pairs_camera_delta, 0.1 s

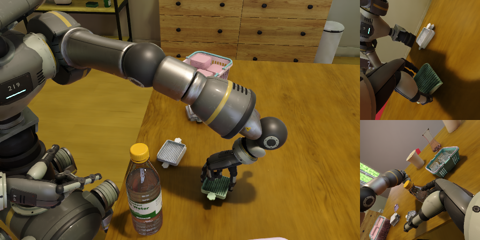R -192 80 528, 42 -43 80, 84 51 -17, 61, tips 13 -11 103, 13 89 104, 5 37 62, -9 34 56, -18 32 50. L 95 163 740, -9 91 40, 93 23 -30, 40, tips 13 -4 105, 12 -76 105, 5 -38 53, -8 -35 47, -18 -35 42. Camera 626, 0 -79 -61

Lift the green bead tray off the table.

R: position x=+0 y=+0 z=+0 grip=-1 thumb thumb_x=+0 thumb_y=+0 thumb_z=+0 index index_x=+1 index_y=+0 index_z=+0 middle middle_x=+0 middle_y=+0 middle_z=+1 ring ring_x=+0 ring_y=+0 ring_z=+0 little little_x=+0 little_y=+0 little_z=+0 | L: position x=-2 y=-4 z=+2 rotation rx=+0.0 ry=-7.0 rz=-5.5 grip=-15 thumb thumb_x=+0 thumb_y=-13 thumb_z=+0 index index_x=+1 index_y=+12 index_z=+0 middle middle_x=+0 middle_y=+0 middle_z=+0 ring ring_x=+0 ring_y=+0 ring_z=+0 little little_x=+0 little_y=+0 little_z=+0
